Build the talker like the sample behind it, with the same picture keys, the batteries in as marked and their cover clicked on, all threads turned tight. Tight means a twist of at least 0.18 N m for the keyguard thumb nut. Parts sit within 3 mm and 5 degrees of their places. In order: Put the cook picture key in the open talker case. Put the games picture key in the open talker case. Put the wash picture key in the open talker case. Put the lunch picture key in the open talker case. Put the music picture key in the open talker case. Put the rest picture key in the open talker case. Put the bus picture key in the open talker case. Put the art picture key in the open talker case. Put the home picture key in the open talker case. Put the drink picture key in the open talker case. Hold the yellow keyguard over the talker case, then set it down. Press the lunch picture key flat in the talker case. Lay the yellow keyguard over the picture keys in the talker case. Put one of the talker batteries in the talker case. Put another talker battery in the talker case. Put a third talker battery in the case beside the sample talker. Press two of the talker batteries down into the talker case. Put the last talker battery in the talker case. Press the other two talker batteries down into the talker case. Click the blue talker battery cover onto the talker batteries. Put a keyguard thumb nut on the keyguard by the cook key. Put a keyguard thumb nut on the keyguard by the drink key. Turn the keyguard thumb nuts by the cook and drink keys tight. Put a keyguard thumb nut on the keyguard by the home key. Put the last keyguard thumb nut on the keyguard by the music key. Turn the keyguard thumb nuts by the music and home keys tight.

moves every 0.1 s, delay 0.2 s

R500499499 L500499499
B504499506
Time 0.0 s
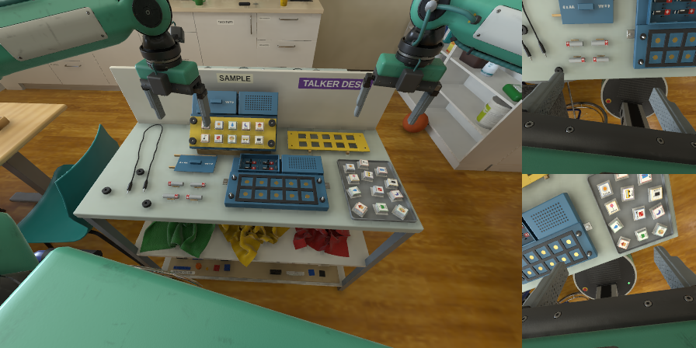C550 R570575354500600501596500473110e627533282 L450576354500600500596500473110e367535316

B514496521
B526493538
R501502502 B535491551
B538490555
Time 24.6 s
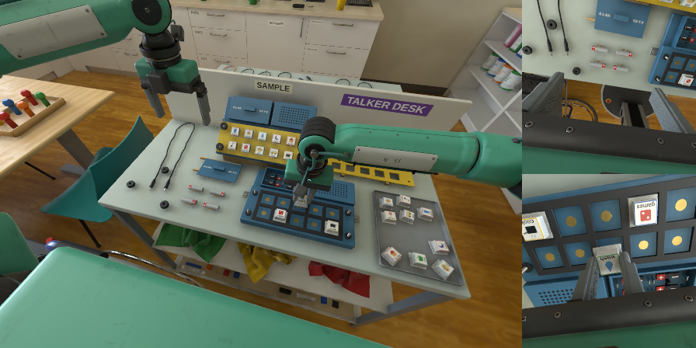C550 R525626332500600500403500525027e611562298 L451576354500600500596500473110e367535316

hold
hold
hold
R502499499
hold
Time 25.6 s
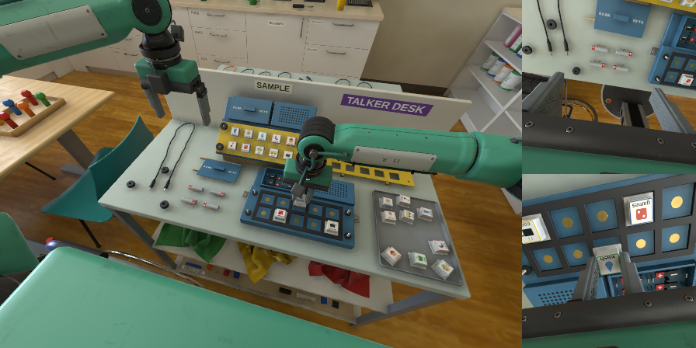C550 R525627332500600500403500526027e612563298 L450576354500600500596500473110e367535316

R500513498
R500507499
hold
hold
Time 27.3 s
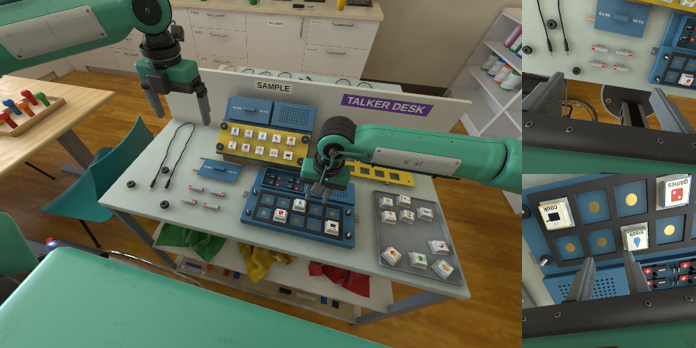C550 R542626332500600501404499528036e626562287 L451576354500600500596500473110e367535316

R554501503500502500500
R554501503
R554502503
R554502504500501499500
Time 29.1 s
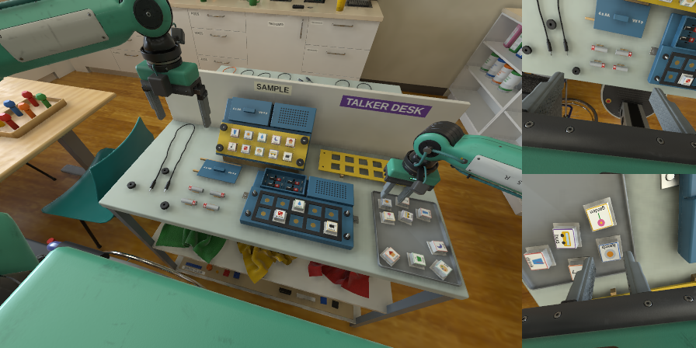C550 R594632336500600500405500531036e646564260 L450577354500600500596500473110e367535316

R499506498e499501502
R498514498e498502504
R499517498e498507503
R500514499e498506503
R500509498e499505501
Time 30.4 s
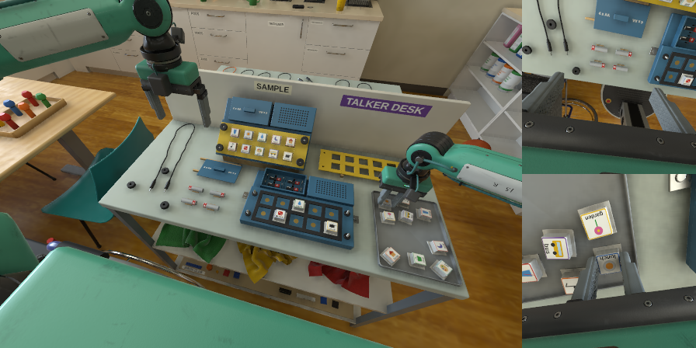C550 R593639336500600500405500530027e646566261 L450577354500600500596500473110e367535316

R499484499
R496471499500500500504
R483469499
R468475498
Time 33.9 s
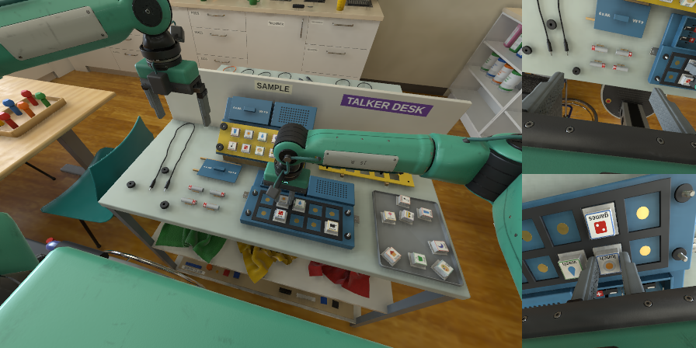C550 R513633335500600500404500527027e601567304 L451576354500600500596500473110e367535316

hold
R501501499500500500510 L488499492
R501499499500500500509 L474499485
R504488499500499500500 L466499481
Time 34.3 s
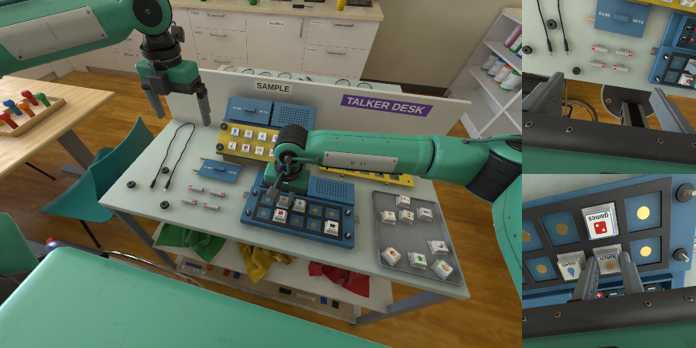C550 R513633335500600500404500527027e600567304 L449576353500600500596500473110e366535315

R509477499500497500500 L468499482
R523479500500491500500 L477498486
R535490500500485500500 L487498491
R543498501500482500500 L495499496
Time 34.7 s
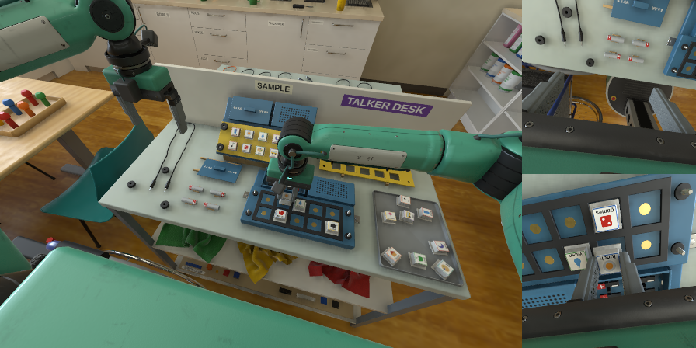C550 R518627335500600500402500521036e606564302 L436576346500600500596500473110e356541304

R544500501500481500500 L499499498
R544500501500480500500
R544500500500480500500e530496477
R545500500500481500500e529494476
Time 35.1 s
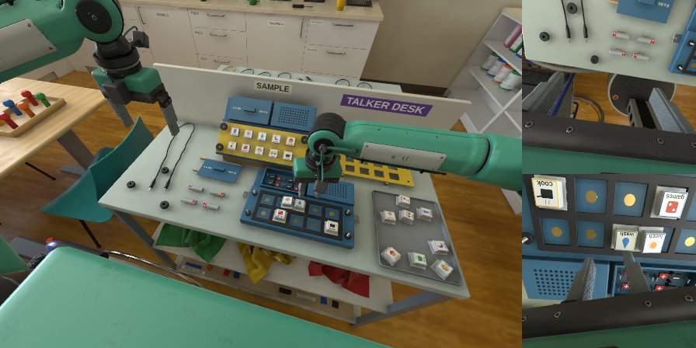C550 R536627335500600500400500494036e619563293 L434576346500600500596500473110e355542303

R545500501501481500500
R545501501500481500500
R545500501500481500500
R545500501500481500500
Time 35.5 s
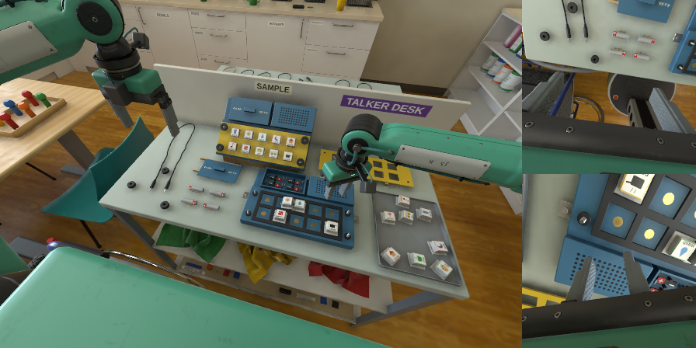C550 R555628336500600500406500466036e631561283 L434577346500600500596500473110e354542303

R545500501500480500500
R544501501500480500500
R544501501500481500500
R545501500501481500500
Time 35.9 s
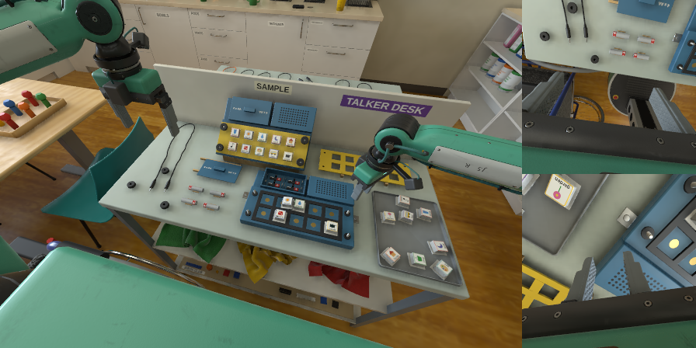C550 R574628337500600500420500440036e640561271 L434577346500600500596500473110e354542303

R545500501501480500500e515496476
R544500501500480500500
R543501501500481500500
R538505501500483500500
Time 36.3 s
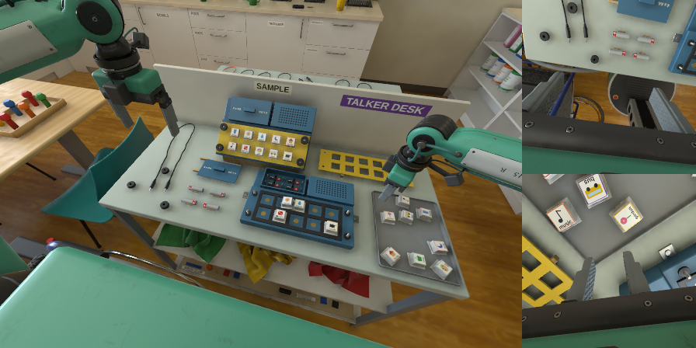C550 R593628337500600500440500420036e646560261 L434577346500600500596500473110e354542303

R532507501500486500500
R522506500500490500500
R513504499500493500500
R506501499
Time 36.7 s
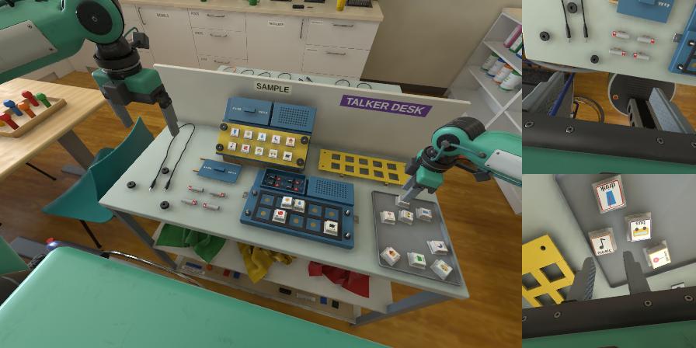C550 R607631338500600500458500409036e648561255 L434577346500600500596500473110e354542303

hold
hold
hold
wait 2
R498499499 L500498498
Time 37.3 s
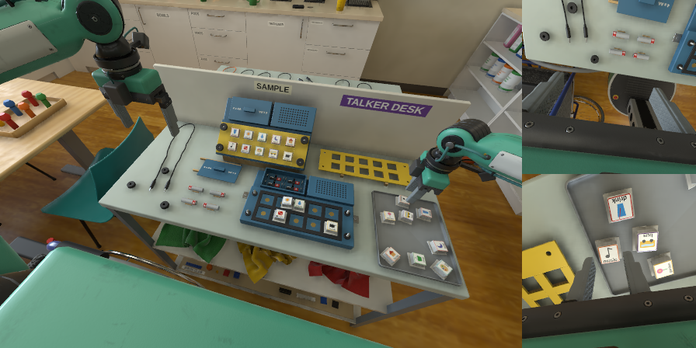C550 R608632338500600500461500408036e649561255 L434577346500600500596500473110e354542303

hold
hold
hold
R500507500
R501515500
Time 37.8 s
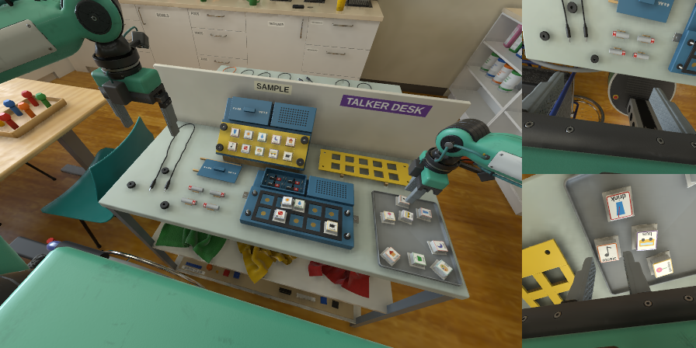C550 R608632338500600500461500408036e649561255 L434576346500600500596500473110e354542303

R501518499
R500516499
R499509499501500500500
R499502499501500500484
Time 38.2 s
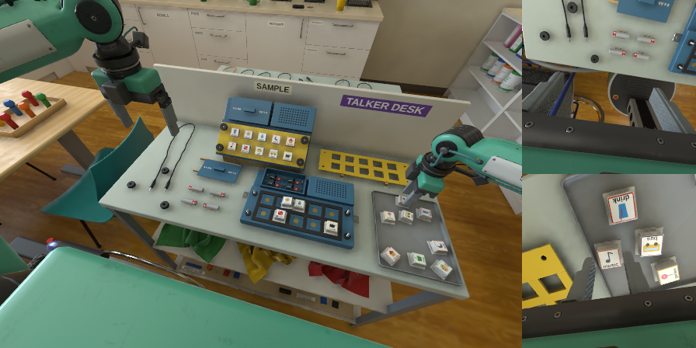C550 R608638338500600500460499408036e648564256 L434576346500600500596500473110e354542303

R500499499
hold
hold
R500497499
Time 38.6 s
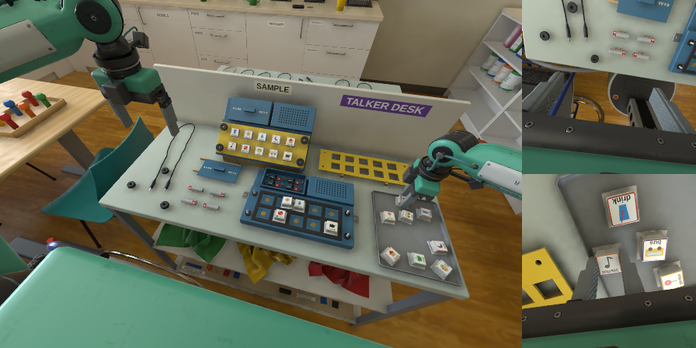C550 R608639338500600500460500408027e648564256 L434576346500600500596500473110e354542303

R500485499
R497473499500499500504e500486502
R485469497500494500500e498484506
R472473495500487500500e496489509
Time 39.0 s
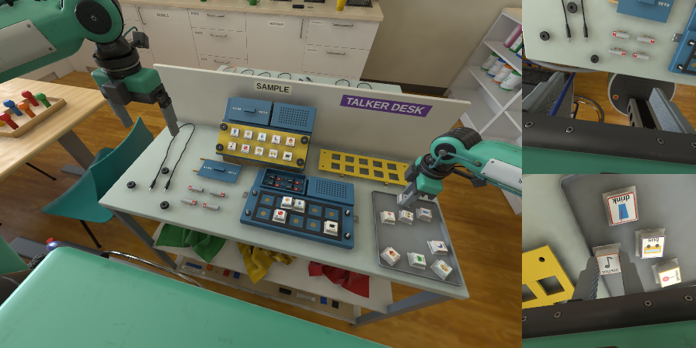C550 R607634338500600500461500408027e648561255 L434576345500600500596500473110e354542303

R459484494500481500500
R451494493500478500500
R446500493500476500500
R446500493500476500500
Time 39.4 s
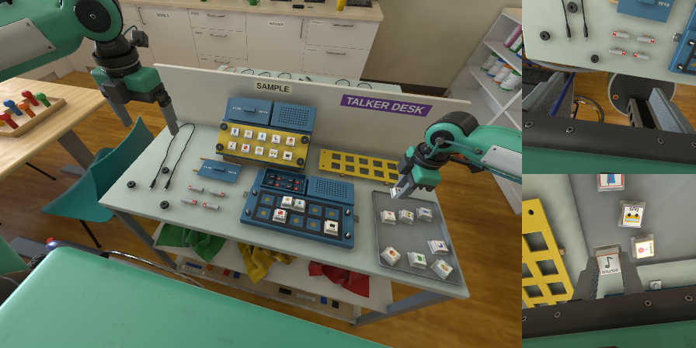C550 R592626336500600501485501401027e646558261 L434576346500600500596500473110e354542303

R447500493500476500500
R447499493500476500500
R447499493500476501500e477499531
R447499493500476501500
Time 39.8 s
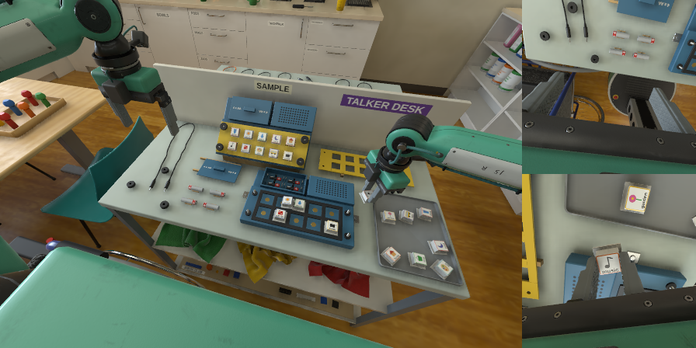C550 R569626334501600500521500402027e638559273 L434576346500600500596500473110e354542303

R447500493500476500500
R447500492500476500500
R447499492500476501500
R448499493500476501500
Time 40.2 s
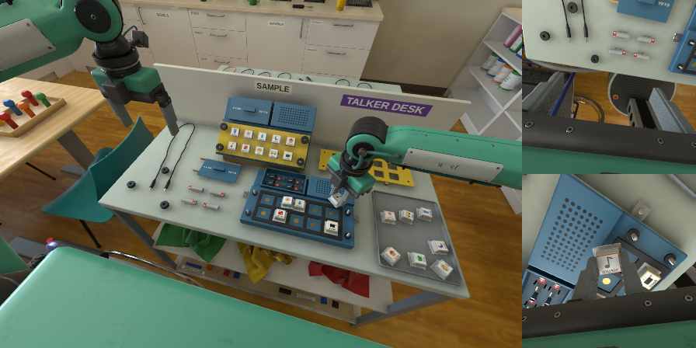C550 R546627331501600500554500416027e626559287 L434576345500600500596500473110e355542303

R448500493500476500500
R448500493500476500500e459499528
R447500493500476501500
R449499493500477501500
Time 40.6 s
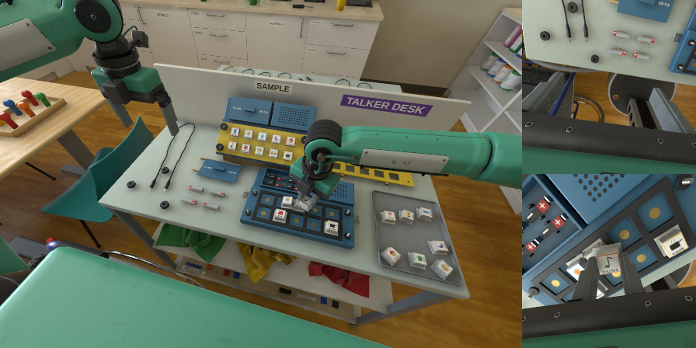C550 R523627329501600500580499440027e610560300 L434576345500600500596500473110e355542303

R455499494500479501500
R463499494501482500500
R474499496501488500500
R484499497500493501500
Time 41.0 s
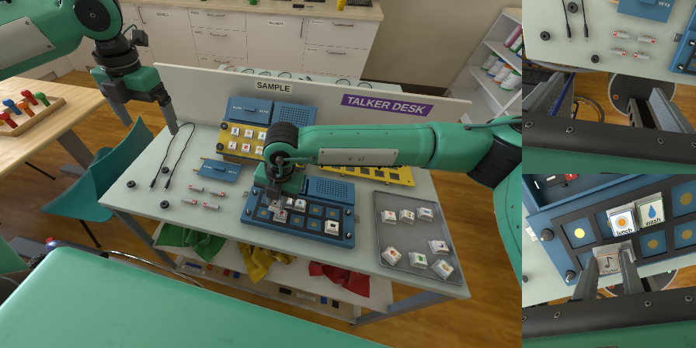C550 R503627327500600500595500467027e594560308 L434576345500600500596500473110e355542303

R493500498500497501500
hold
R501499499
hold
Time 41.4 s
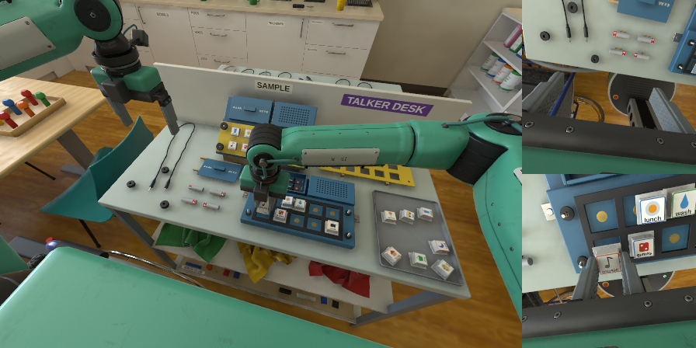C550 R499627326500600500596500474027e590560309 L434576345500600500596500473110e355542303

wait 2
R502499499
hold
R502499499
hold
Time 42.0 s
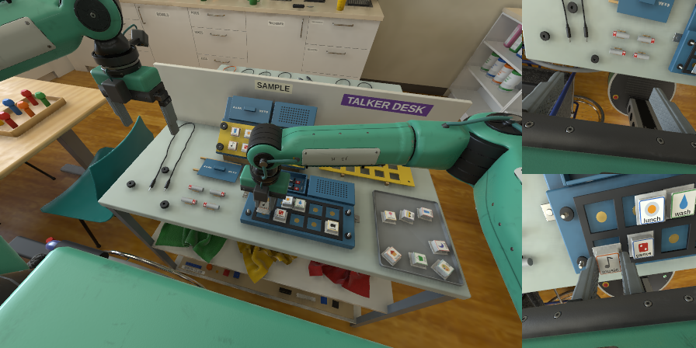C550 R499627326500600500596500474027e590560309 L434576345500600500596500473110e355542303

hold
hold
R499508499
R498515499
R499516498
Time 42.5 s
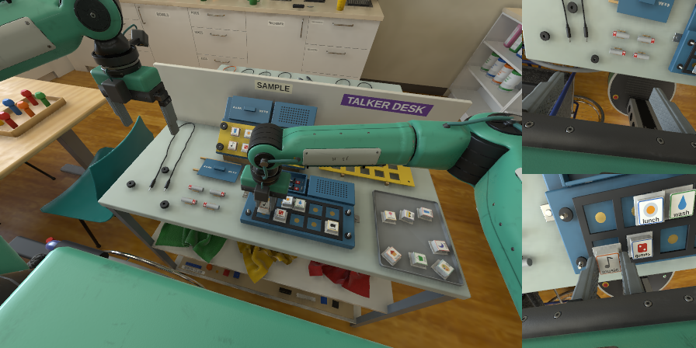C550 R499628326500600500596500474027e590561309 L434576345500600500596500473110e355542303

R500512498
R501507499
hold
hold
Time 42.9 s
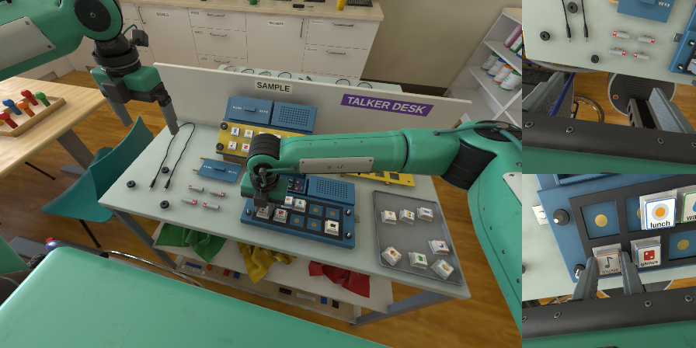C550 R499633326500600500596500474027e589564309 L434576345500600500596500473110e355542303

hold
R501501499500500500510
R501501499500500500509
hold
hold
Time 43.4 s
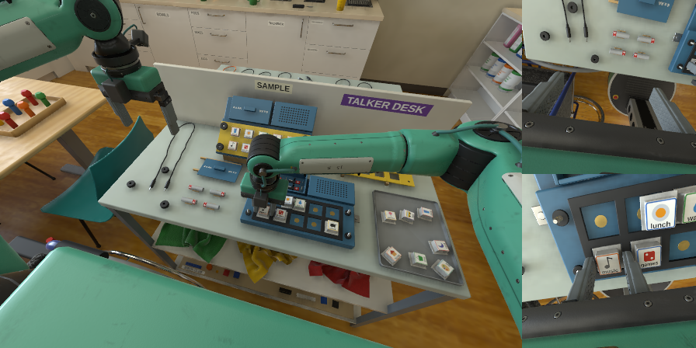C550 R499634326500600500596500474036e589564309 L434576345500600500596500473110e355542303

R502491498
R506479498
R519476495500499500500
R538485491500498500500
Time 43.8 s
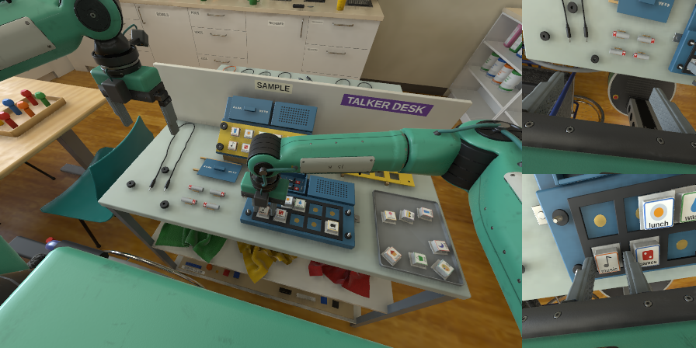C550 R500630326500600500596500474036e590562309 L434576345500600500596500473110e355542303

R551495489500498500500
R555499488500498500500
R555500488500498500500
R554501488500498500500e548494468
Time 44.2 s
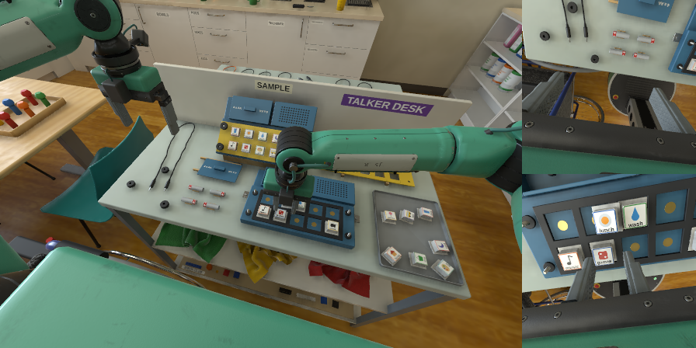C550 R518626322500600500597500476036e608559301 L434576345500600500596500473110e355542303

R554501488500498500500e545496465
R554500487500498500500e543497462
R555501487499498500500
R555500488499498500500
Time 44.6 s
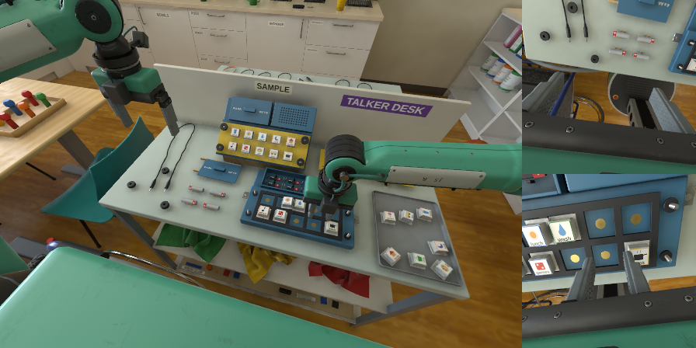C550 R541628317500600501598501479036e628558285 L434576345500600500596500473110e355542303

R554500488500498499500
R554500488500498499500
R554501488500498500500
R555501488500498500500e527498449
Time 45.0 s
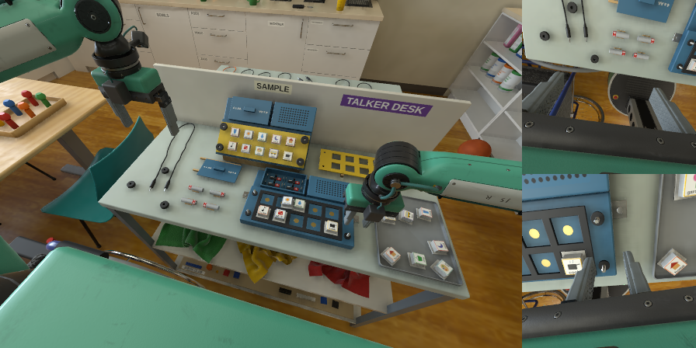C550 R564628312500600500598500482036e644558265 L434576346500600500596500473110e354542303

R555501488500498500500e522497450
R554500489500498499500e517497451
R553500489500498499500e514499453
R554500489500498500500e511500453
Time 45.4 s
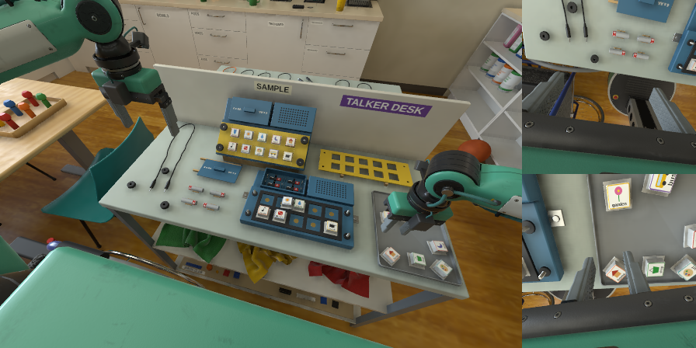C550 R588629308500600500599500485036e653557243 L434576346500600500596500473110e354542303

R550503489500498500500e508501459
R544505490500498500500
R533507492500498499500
R521506495
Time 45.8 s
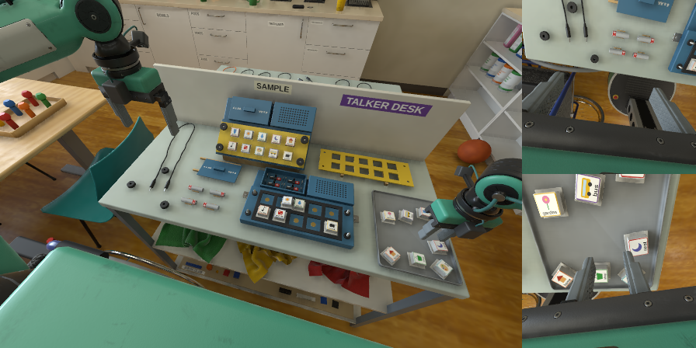C550 R609630303499600500599501489036e657558225 L434576346500600500596500473110e354542303

R510504497
R504501499
hold
hold
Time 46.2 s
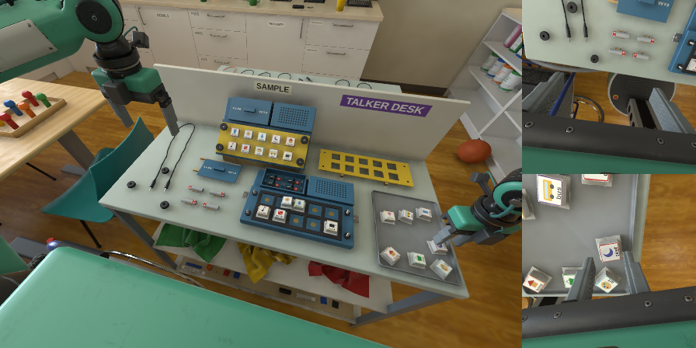C550 R615632302500600500599500490036e657558220 L434576346500600500596500473110e354542303

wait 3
R498499500
hold
R499499499
hold
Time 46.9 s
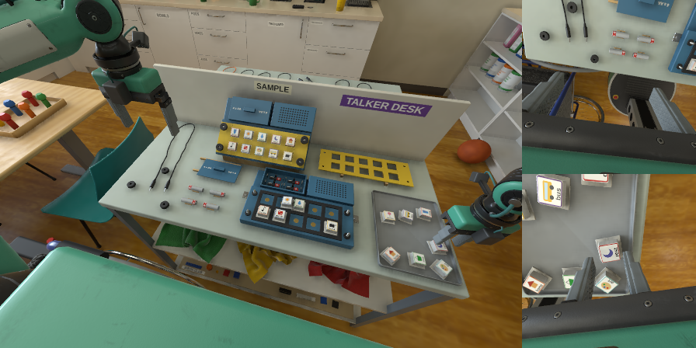C550 R615632302500600500599500489036e657558221 L434576346500600500596500473110e354542303

hold
R501507499
R501514499
R501517499
R500515499
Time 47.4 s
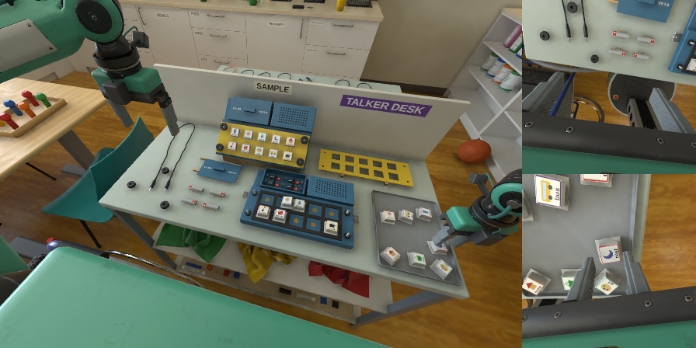C550 R615635302500600500599500489036e657559221 L434576346500600500596500473110e354542303

R500509499
R500503499501500500484
hold
hold
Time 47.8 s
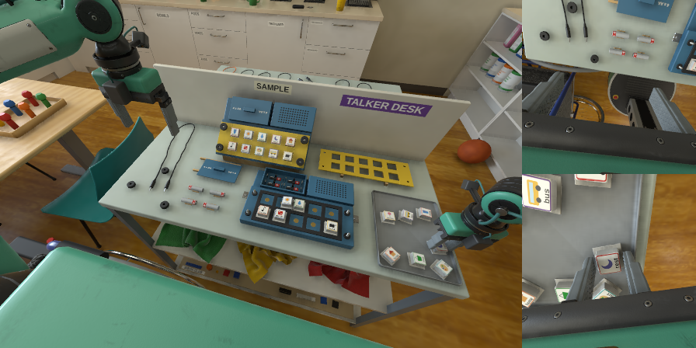C550 R615639302500600500599500490033e657560222 L434576346500600500596500473110e354542303

hold
R499497499
R499485499
R497473500500501500504
R488470503500507500500
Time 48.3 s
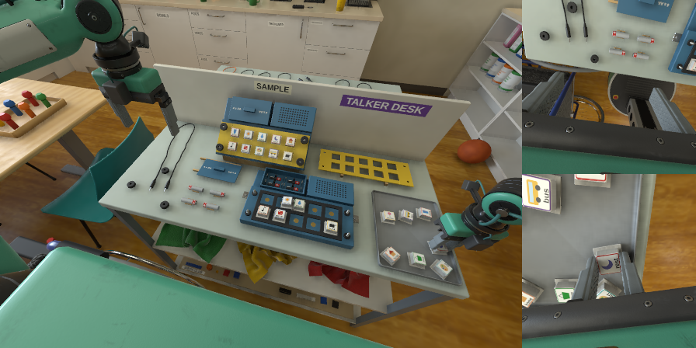C550 R615638302500600500599500489027e657560221 L434576346500600500596500473110e354542303

R477473507499514500500e499492520
R464484512499522500500e496493534
R454494515500528500500e492497544
R450500515500531500500e490500548
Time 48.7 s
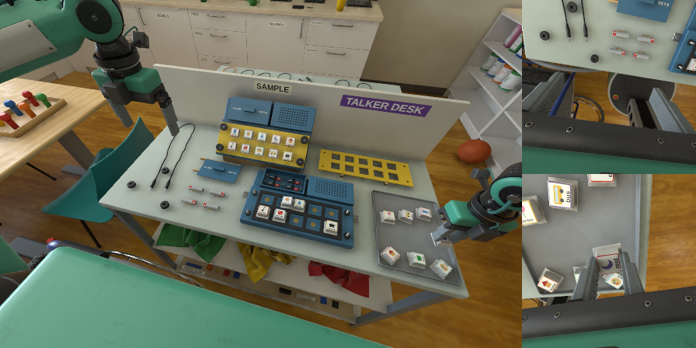C550 R608628304500600500597500475027e656557228 L434577346500600500596500473110e354542303

R450499515500532500500e487501550
R450499515500532500500e485500549
R450500515500532500500e482502550
R451500516500532500500e477503550
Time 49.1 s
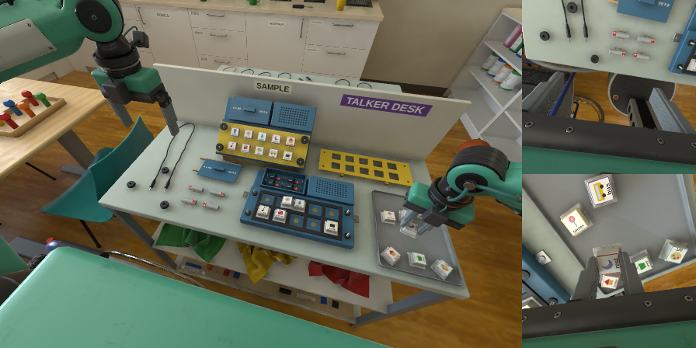C550 R588627311501600500576499435027e651557249 L434576346500600500596500473110e354542303

R450500516500532500500e475502549
R450500516501532500500
R451499515501532500500
R451500515500531500500
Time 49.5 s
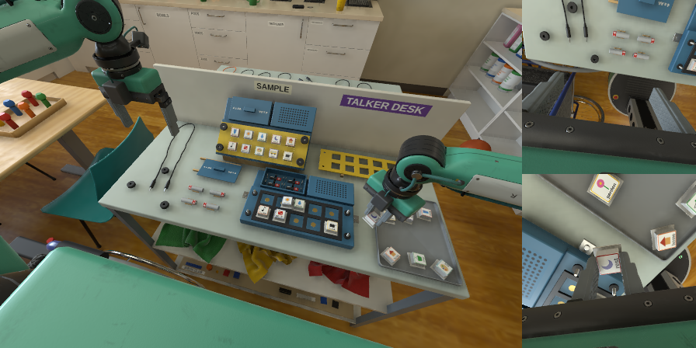C550 R566627318501600499539499408027e641557270 L434576346500600500596500473110e354542303

R452500515500530500500
R458500513501527500500
R466499510501523500500e474502525
R477499506501516501500e482500516
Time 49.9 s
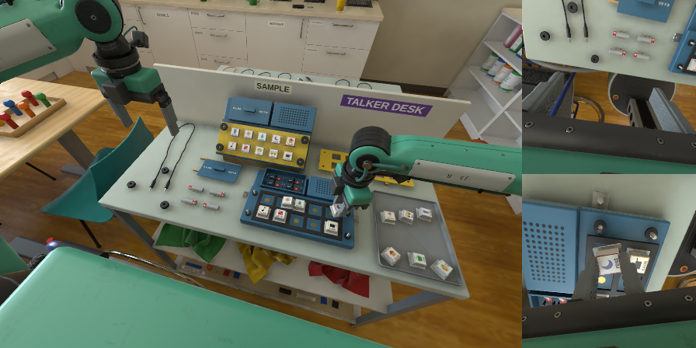C550 R545627325501600499495500400027e627560287 L434576345500600500596500473110e355542303

R486499504500510501500
R494499501500505500500
hold
hold
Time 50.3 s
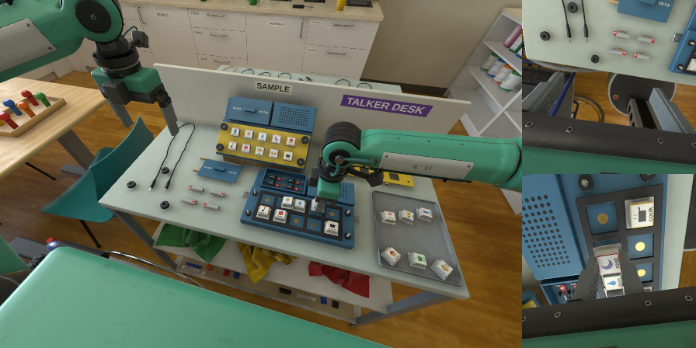C550 R536627328500600500474500403027e621560292 L434576345500600500596500473110e355542303

hold
hold
hold
R502500499
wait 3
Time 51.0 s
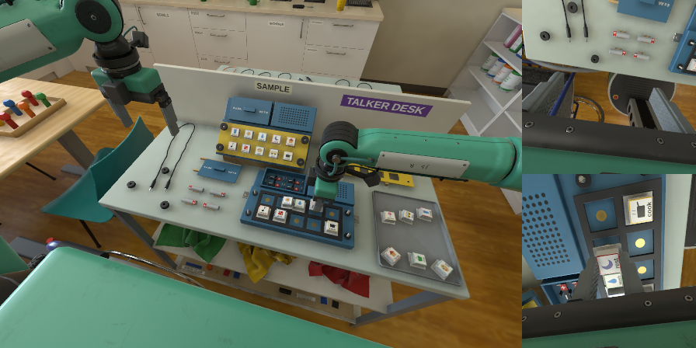C550 R537627328500600500474500404027e621560292 L434576345500600500596500473110e355542303

R501507499
R502514499500501500500
R502516499
R501513499
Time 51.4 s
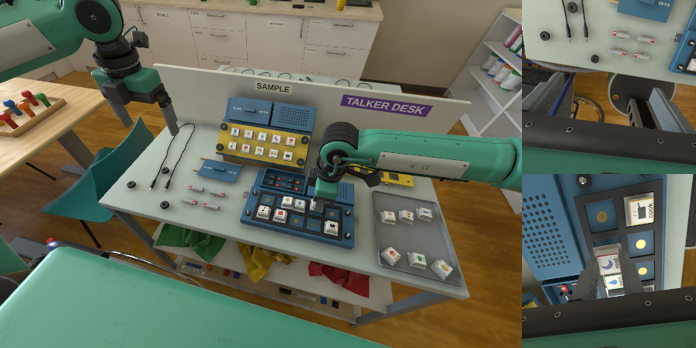C550 R537629328500600500473500404027e621562292 L434576345500600500596500473110e355542303

R500507499
hold
hold
R501501499500500500510
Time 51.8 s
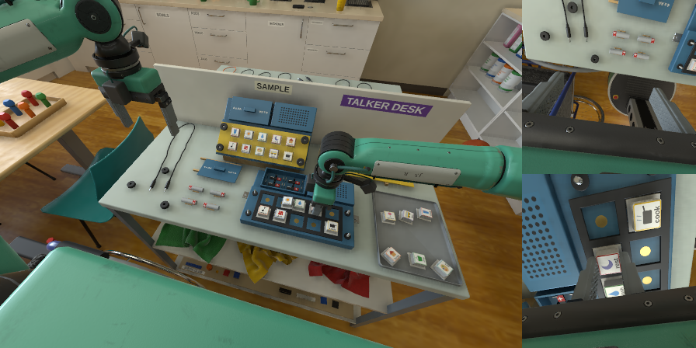C550 R537634329500600500473500404027e621564292 L434576346500600500596500473110e355542303

R501501499500500500509
hold
hold
R501496498
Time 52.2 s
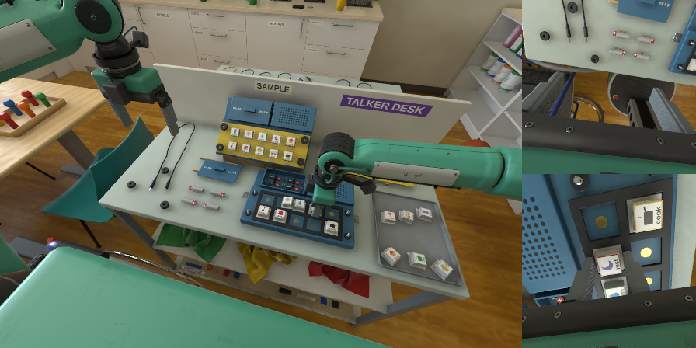C550 R537634329500600500473500404036e621564292 L434576345500600500596500473110e355542303

R504486498
R510477499500497500500
R526480498500486500500
R543490497500475501500
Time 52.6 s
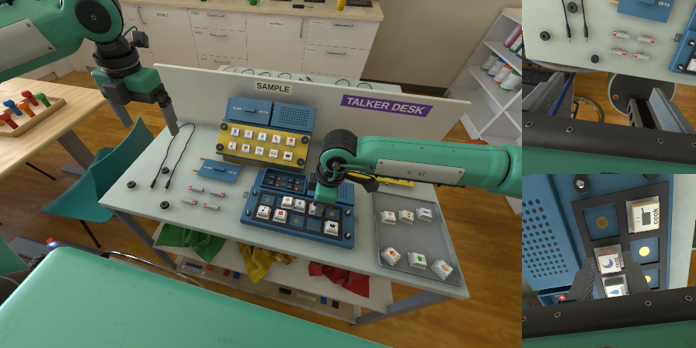C550 R539629328500600500474500403036e623561290 L434576345500600500596500473110e355542303

R552498496500470501500
R554501496500469500500e533494464
R554501497501469500500
R553501497500469500500
